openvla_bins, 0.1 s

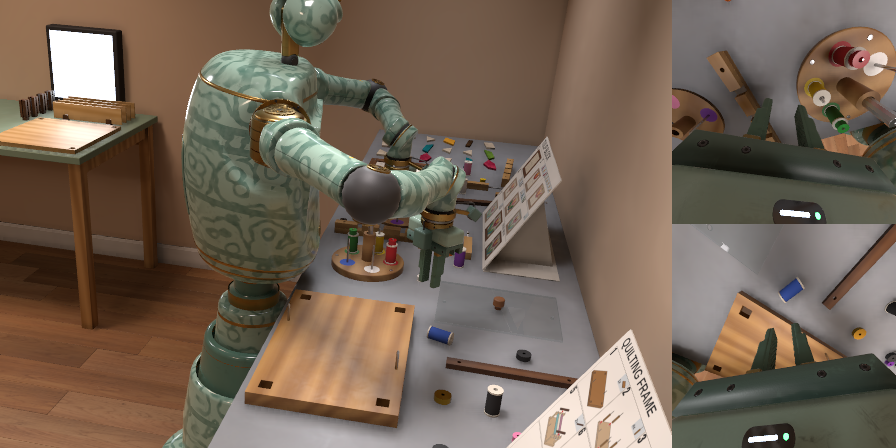R 189 110 1439, -6 92 38, 60 34 -73, 22. L 147 -31 1866, -7 92 38, -72 22 -66, 33. Base. Camera 778, 6 -92 -38

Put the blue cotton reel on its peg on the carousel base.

130 130 129 131 135 139 76 128 128 128 128 128 128 76 128 128 128
